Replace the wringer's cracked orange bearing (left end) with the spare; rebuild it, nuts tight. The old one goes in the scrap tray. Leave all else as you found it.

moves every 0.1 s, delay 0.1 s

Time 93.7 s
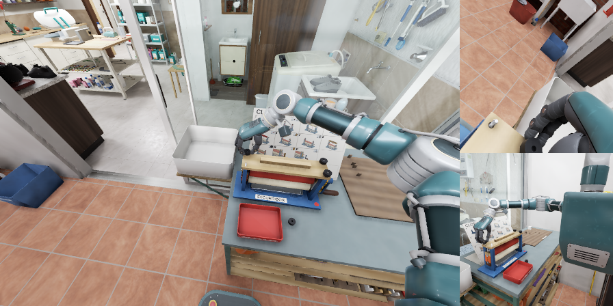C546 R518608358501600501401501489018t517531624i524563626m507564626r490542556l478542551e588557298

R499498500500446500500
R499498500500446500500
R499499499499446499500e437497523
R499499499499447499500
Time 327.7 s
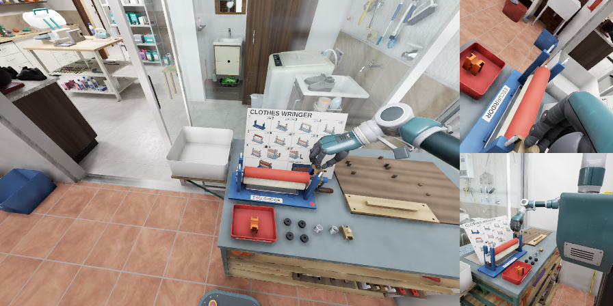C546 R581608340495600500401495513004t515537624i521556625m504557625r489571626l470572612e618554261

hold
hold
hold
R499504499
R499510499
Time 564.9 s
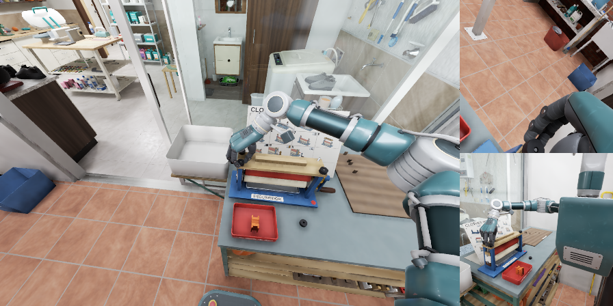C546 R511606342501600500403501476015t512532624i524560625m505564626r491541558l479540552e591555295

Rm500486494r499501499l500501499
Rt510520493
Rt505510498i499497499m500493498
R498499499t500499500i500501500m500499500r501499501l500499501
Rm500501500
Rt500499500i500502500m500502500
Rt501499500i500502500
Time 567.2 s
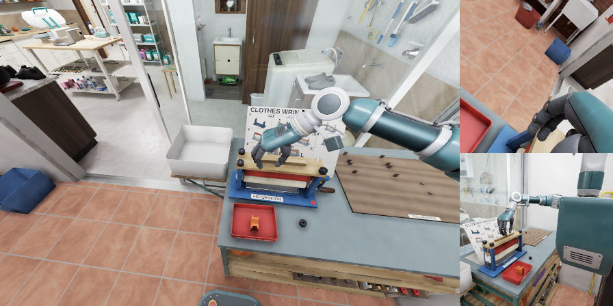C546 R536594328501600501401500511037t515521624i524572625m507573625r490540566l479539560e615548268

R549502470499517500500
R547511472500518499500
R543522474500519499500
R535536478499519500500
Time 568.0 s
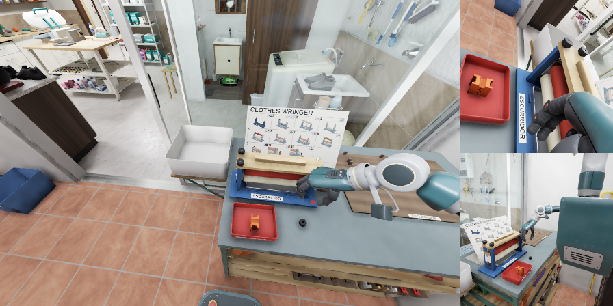C546 R566619311500600500419500559037t515521624i524572625m507573625r490540566l479539560e626556229

R513550491501515499500
R508541493501513499500
R503529496501509500500
R500516499500505500500
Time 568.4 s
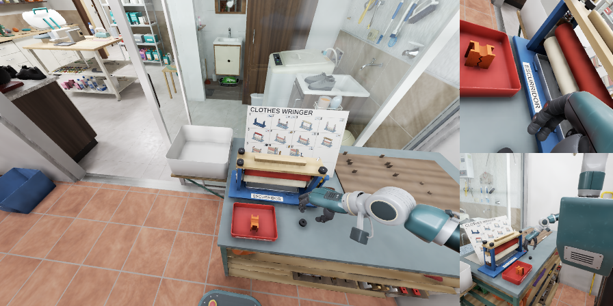C546 R570636308500600500432500573037t515521624i524572625m507573625r490540566l479539560e625558227

R499506499
hold
hold
hold
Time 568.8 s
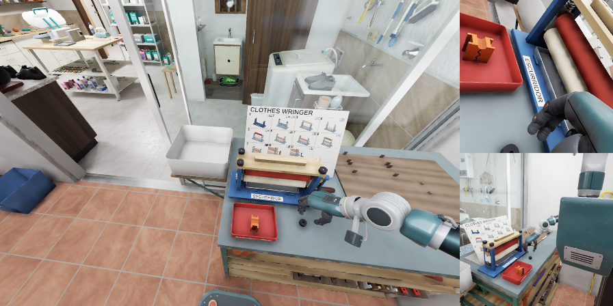C546 R570638308500600500433500574037t515521624i524572625m507573625r490540566l479539560e626558227

hold
R497506499
R495514498501500500500
R494523497e500503510
R495526498e499504513
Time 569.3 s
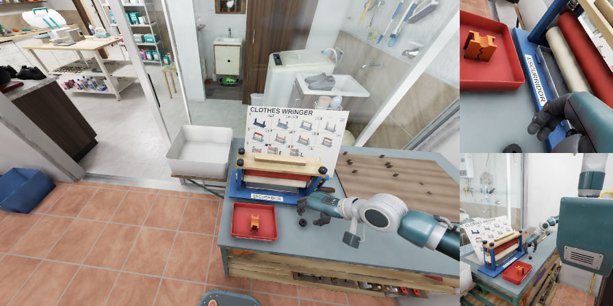C546 R569642308500600500433500574037t515521624i524572625m507573625r490540566l479539560e625559229

R497522499e499504511
R498516499
R499508498
hold
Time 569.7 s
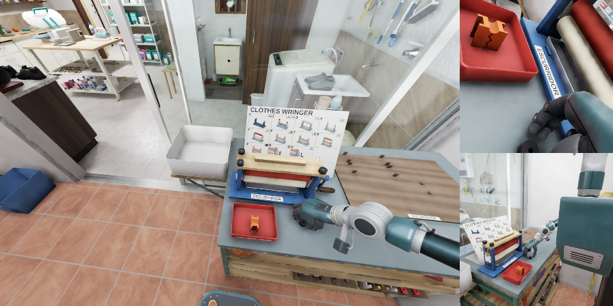C546 R569651307500600500433500574037t515521624i524572625m507573625r490540566l479539560e625561232

R498499499
hold
Rt500502501i500498501m500497500
R498500500t500504501i500496501m500495500
R497500500t500504500i500495500m500495500
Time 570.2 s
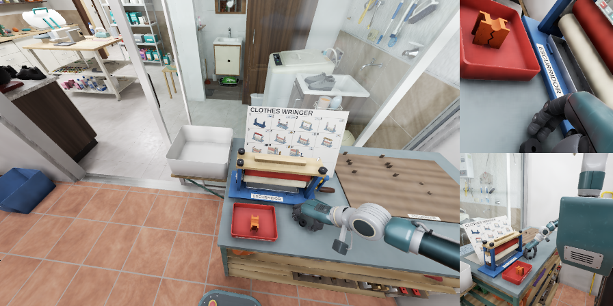C546 R569651307500600501433500574035t515522624i524572626m507572625r490540566l479539560e625561233

Rt500506500i500493500m500495500
Rt500506500i500493500m500495500
Ri500494500m500495500
Rt500505500i500493500m500495500
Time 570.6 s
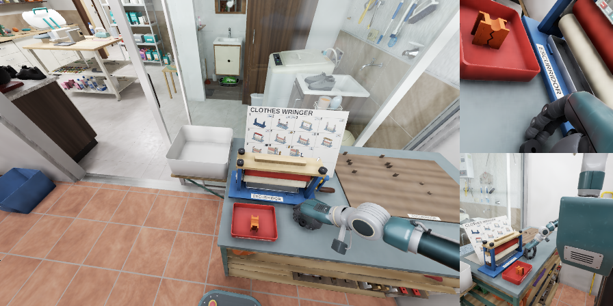C546 R568651308500600501433500574022t515528625i524564626m507565626r490540566l479539560e625561233

Rt500500499i500498500m500494500
Rt500503499i500497499m500499499
Rt501508498i499495498m500498499l500500499
Rt502514497i499494498m500497498r500500497l501500497
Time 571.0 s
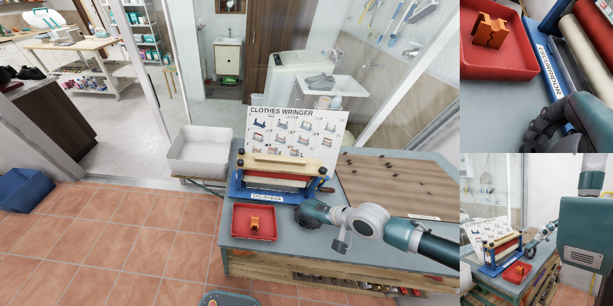C546 R568651308500600501433500574020t514527625i524562626m507562626r490540566l479539560e625561233

R498499499500499500500
R498498499r500500497
R498492499i499493498m499496498r500500497l501501497
R498484499r500500497
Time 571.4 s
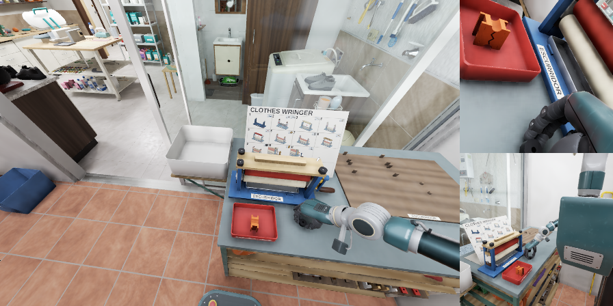C546 R568651308500600500432500573018t515529625i524562626m507562625r490540563l479539557e625561232

R499472499
R499462499500497499500r500500497l500500498
R499455499500486499500
R499453499500474499500t502513497i498492498r500501497l500500498
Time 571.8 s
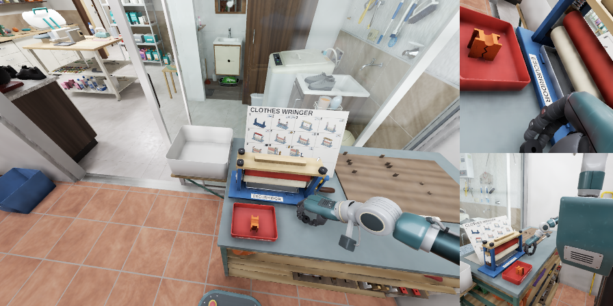C546 R568638308501600501430500571018t515529625i524562626m506562625r490540560l479540554e626558227

R498449500500464500500t502514496m500496498l500501498
R498446500499459500500t502515496i498491497m500495498
R498444500499457500500r499501499
R498444500499457500500l500501499
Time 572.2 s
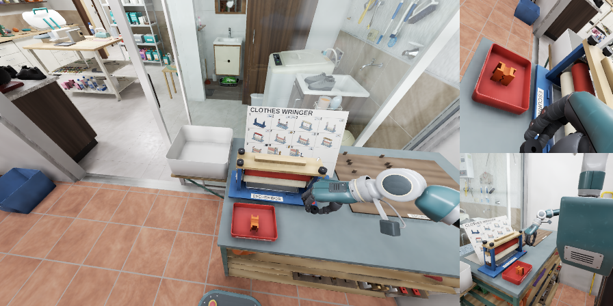C546 R568617308501600501404500528017t515530625i524562626m506562625r490540557l479540552e625556233

R499447502500457500500
R500454507500457500500r500502499l500501499
R504467520499458499500e486484555
R509481534499458499500e479483565
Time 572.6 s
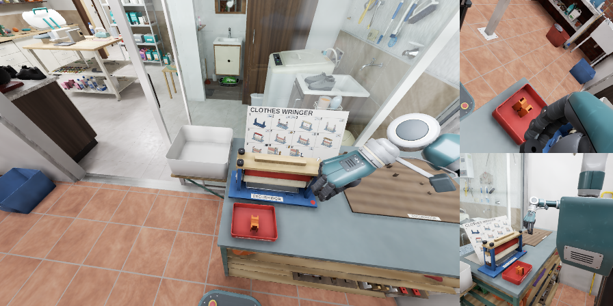C546 R569597310500600502405500468017t515530625i524563626m506561625r490542556l478542551e622552251

R513491545499458499500e472487567
R513498549499458499500
R512500546500462499500e463493559
R510502541500466499500e461481550
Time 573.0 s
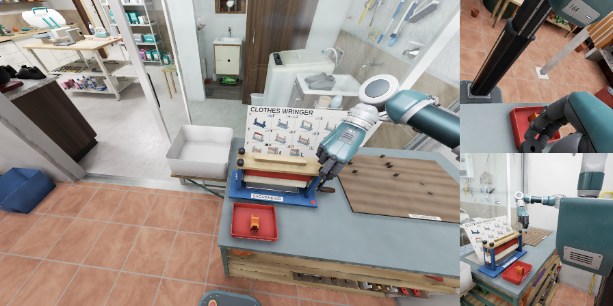C546 R575592327499600500439500421017t515530625i524562626m506561625r490543556l478542551e609547276

R510502537501468498500e457465543
R510501536501469498500e450460540
R510500532501473498500e452470534
R507500523501479498500e464486524
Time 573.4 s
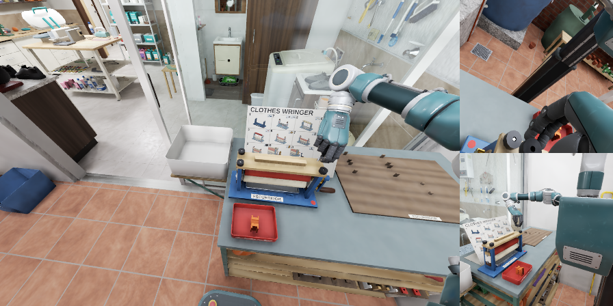C546 R579593343499600500479499402017t515530625i524562626m506561625r490543556l478542551e591534291

R505502513501487498500i498490497m500497499e478496515
R503502505501494499500t501512496i498491497
Rt501510498i499492498m500499500
hold
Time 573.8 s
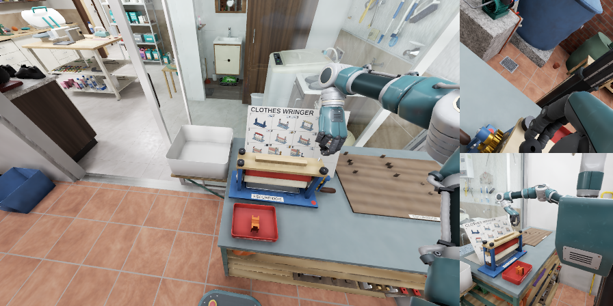C546 R582594348499600500495500400017t514530624i524562626m506561625r490543556l478542551e587532294

hold
Rt502510497m500498499
R498500499
R499505498
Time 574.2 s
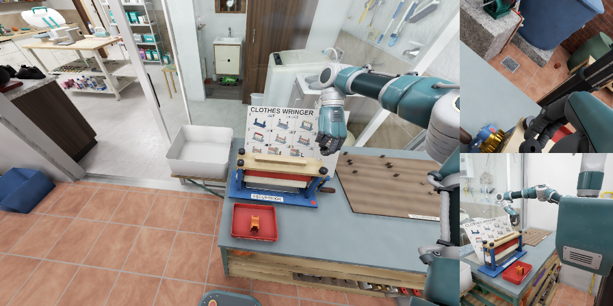C546 R582594348500600501495501400017t514530625i525562626m506562625r490543556l478542551e586532295

R499512498
R499515498
R499512498
R498507498
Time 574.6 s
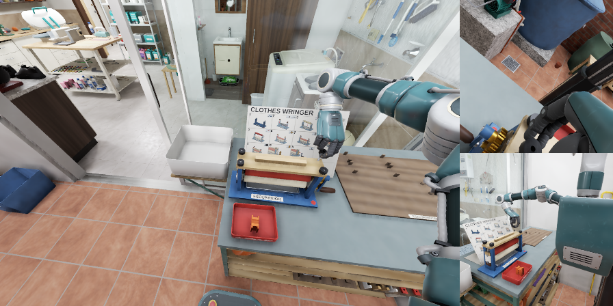C546 R582599348500600500495500400017t514530624i525562626m506562625r490543556l478542551e587535295

R497504497
R497503497
R497503497
R498503498
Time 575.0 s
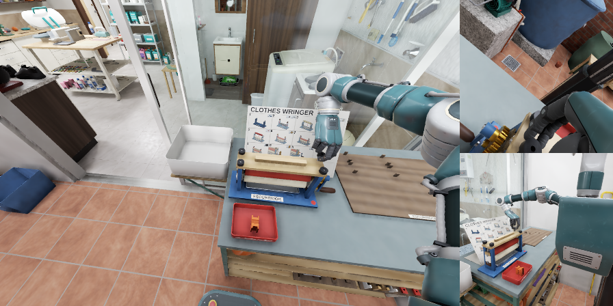C546 R581601347500600501495501400017t514530624i525562626m506562625r490543556l478542551e588536295

R499503499t503510498i498491497
R499502500
hold
hold
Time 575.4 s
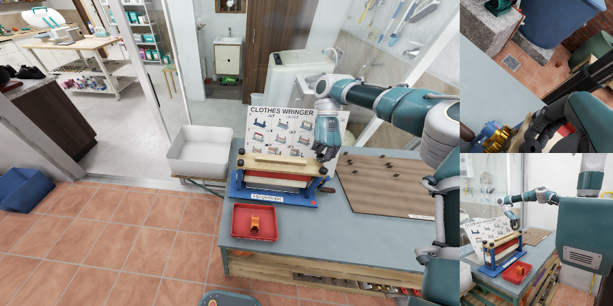C546 R581602347500600500495500400018t514529625i524562626m506561625r490543556l478542551e587536295

hold
hold
hold
R498499498t502512497
hold
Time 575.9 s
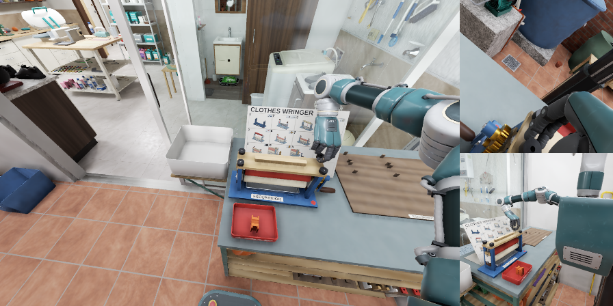C546 R581602347500600500495500400017t515529625i524562626m506561625r490543556l478542551e588536295

Ri498490497
hold
hold
hold
R498501499
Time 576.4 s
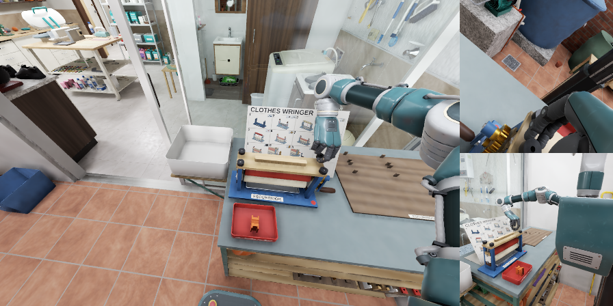C546 R581602347500600501495501400017t514530625i524562626m506561625r490543556l478542551e588536295

R498503499500502500500t503513497m500497500
R499504499500505500500
R499503499500510500500t503513496e499504502
R499502499500518500500i498489496
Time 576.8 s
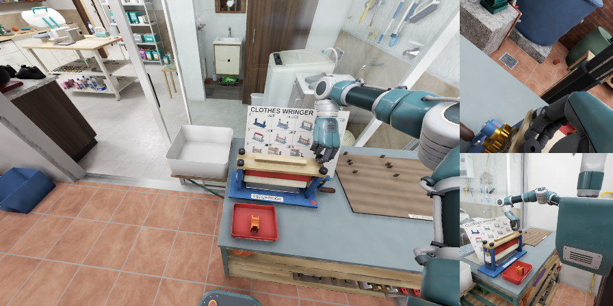C546 R581604347500600500487500401017t515530625i524562626m506561626r490543556l478542551e588537295

R498500499500528500500e510513495
R499500498500541500500
R499500498500550501500e525509482
R499499498500555501500t502515496m500498499
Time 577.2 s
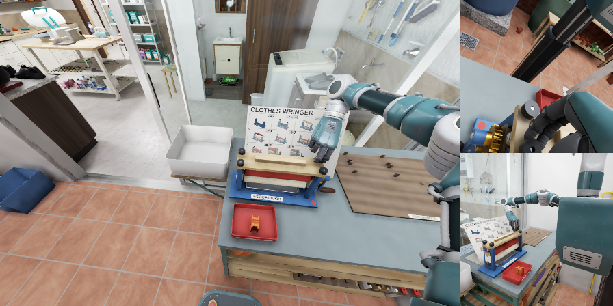C546 R581604347500600500439500421017t514529624i524562625m506561625r490543556l478542551e595541290

R499499498500556500500t503517495m500497498e537509465
R499498498500556500500
R499498498501556501500t504516496
R499498499501556501500
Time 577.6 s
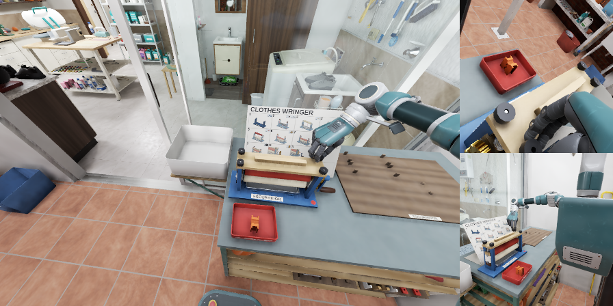C546 R581604347501600500401501489017t513530624i524561625m506561625r490543556l478542551e610543274

R499497498501556501500e526495455
R498498498500554500500
R498498498501551500500
R498497498501544500500e508487473
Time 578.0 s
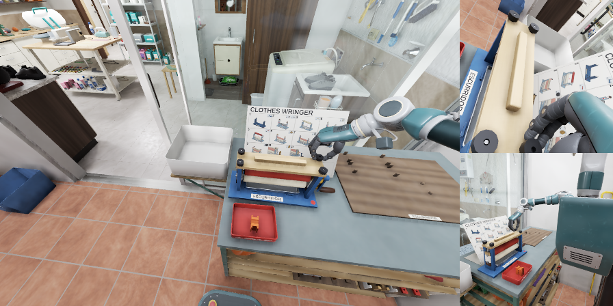C546 R581604348500600500421501561017t513530624i524562626m506562625r490543556l478542551e618540257

R498498498501538500500t506515495i498489496m500495498
R497498499501535500500
R497497498501534500500e502494490
R497498498500533500500e502503496
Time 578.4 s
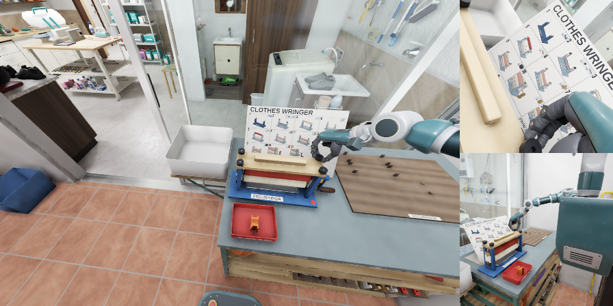C546 R581604348500600500462500593017t513530624i524562625m506562625r490543556l478542551e619535251

R497498498500533500500e502509500
R496498498500535499500e501512505
R496498498500540499500e499515512
R496498499500546500500e495512521
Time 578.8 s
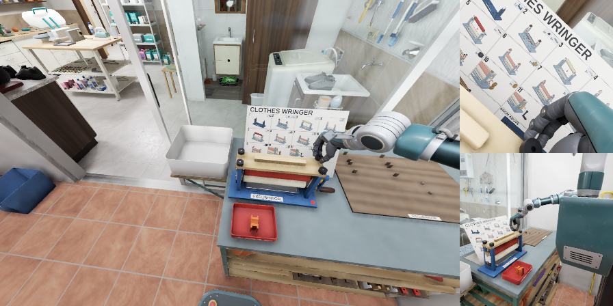C546 R581604347499600500513500599017t514530624i524562625m506562625r490543556l478542551e620539253

R496498499500551500500
R496498499500554499500
R496499500499555499500e475490546
R496499500499556499500e471492547
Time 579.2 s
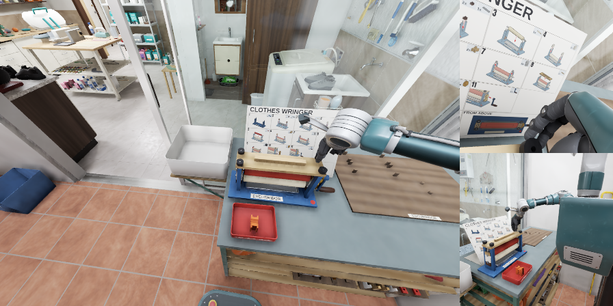C546 R581604348499600501577500563017t514530624i524562625m506562625r490543556l478542551e613539268

R497499500499556500500t506515496i497488496e468493545
R497499500499556500500e468496540
R497499500499556500500
R497499499498556500500e470501532
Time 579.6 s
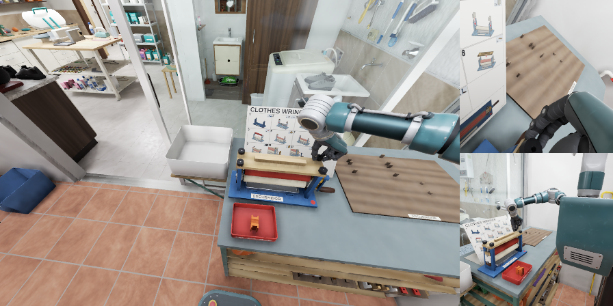C546 R581604348499600502599501489017t514530624i523562625m506562625r490543556l478542551e601537284

R497500499498556500500e468494529
R497499500499555500500e470492524
R497499500499543500500e478497517
R498499500499528500500
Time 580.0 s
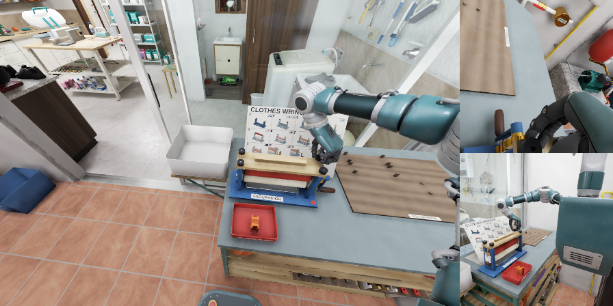C546 R581604347500600501566501425017t516530624i523563626m506561625r490543556l478542551e591535293

R498499499500518500500e492501507
R497500499500515500500e489493506
R497500499500516500500e479480508
R498500499500516500500e473475509
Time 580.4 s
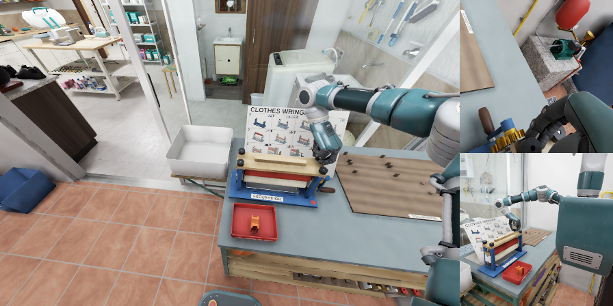C546 R581604347500600500545500411017t517530624i523563626m506561625r490543556l478542551e585531295

R499500499500515500500t501515496i498488497m500497500e473479509
R499499500500510501500
hold
R499500499i498486495m500496498
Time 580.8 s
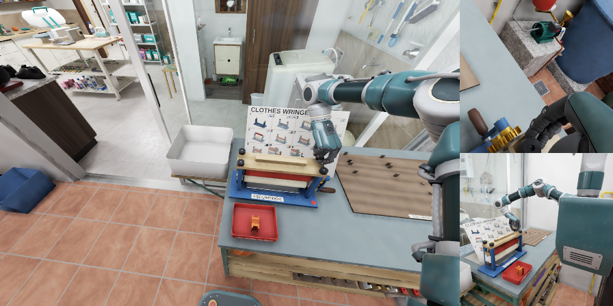C546 R581604347500600500531501405017t516531624i523564626m506561626r490543556l478542551e579525297

hold
R498500499500499499500t501512497i499489497m500497499
R498500499500495499500t501505499i499496499m500499500
R498500499500488500500t500500499i500501501m500501501e504502499
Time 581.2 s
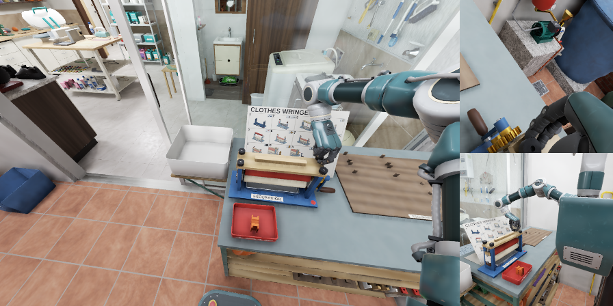C546 R581604347500600500534500406017t516530625i524563626m506561625r490543556l478542551e579525297

R499500499500478500500t500499500i499502500m500502500e511503494
R499500499500469500500t499498500i500502500m500503500
R499500499501458500500t499498500i500502499m500503500e517497488
R499499499501450500500t499495500i500505499m500506500r500500501l500500501e525499483
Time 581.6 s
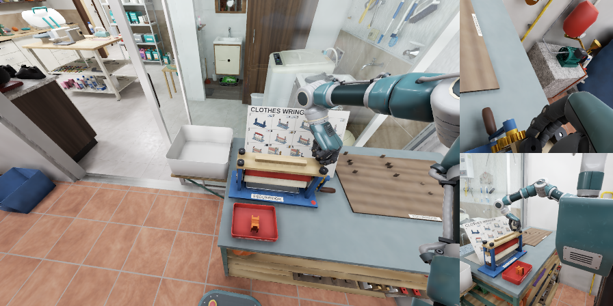C546 R581604347500600500569500428023t516528625i524567626m506564626r490543556l478542551e584524293

R500499499501446499500t499496500m500506500r500500503l500499504e531503479
R499499499501445499500t500498500i500502500r500499503l500499503e535509475
R498498499501445499500i500499500m500501500r500498507l501498505e537512471
R499498499501445499500l500499503e539517467
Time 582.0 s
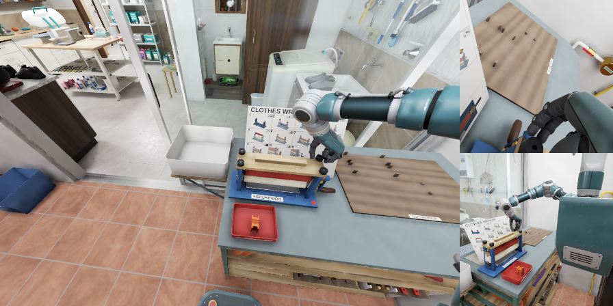C546 R581604347500600500600500498030t515525625i523570626m506570626r490541560l478540554e598527283

R499498499501445499500r500500504l500500503
R499499499500446500500r500500502l500500502e537520459
R499499499500446500500r500500502
R500500499501446500500
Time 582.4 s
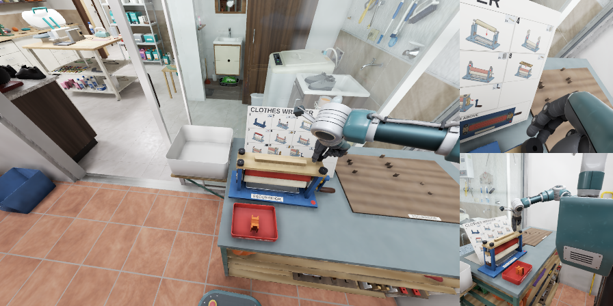C546 R581604348500600499572500569029t515525624i523569626m506569626r490541565l478540558e613534267

R500499499501447500500l501500501e523514458
R500499499501449500500
R500499500501453500500
R500500500501459500500l500499501
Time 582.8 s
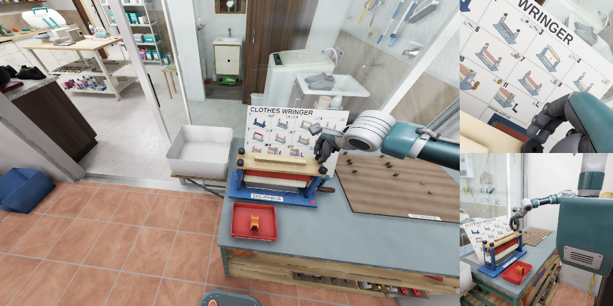C546 R581604348501600500507500600029t515525624i523569626m506569626r490541566l479540559e620539253

R500500500501463501500
R500500500500464501500
R500499500500463500500t499500500e502517502
R499499500501462500500e501525507
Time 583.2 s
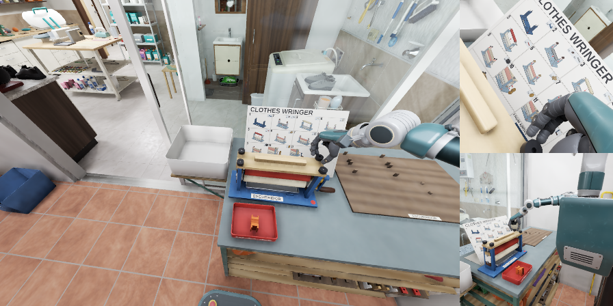C546 R581604348501600500456500590029t515525624i523569626m506569626r490541566l479539559e621544251

R499501499500458500500
R499501499500453500500
R498499499501449500500
R498500499501447500500
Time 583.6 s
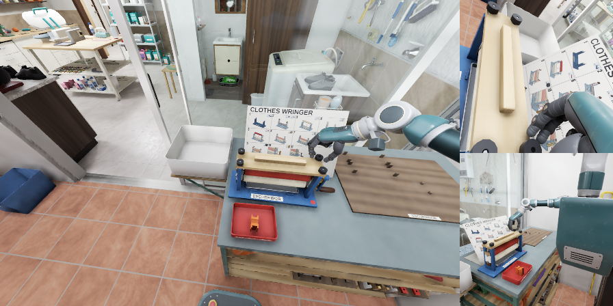C546 R581604348500600500411500545029t515525624i523569626m506569626r490541566l479539560e618550260

R498500499500445499500
R498500499500444499500e470503551
R498500499500444499500
R498499498500444499500
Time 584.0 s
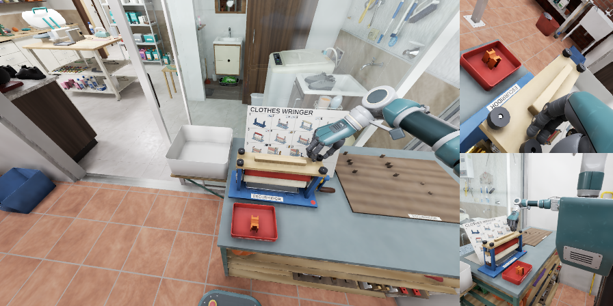C546 R581604348499600501405500469029t515525624i523569626m506569626r490541566l479539560e608552278

R498500498500445498500e463497542
R499500498500445498500
R499499499500445498500e466480528
R499499498500446498500e471472521
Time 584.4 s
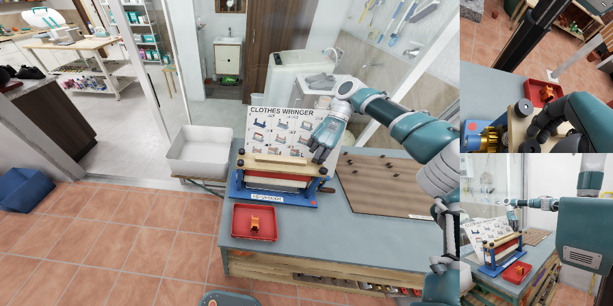C546 R581605347498600501455500411029t515525624i523569626m506569626r490541566l479539560e595549291

R500497499501458497500e479474514
R500499498500478498500
hold
hold
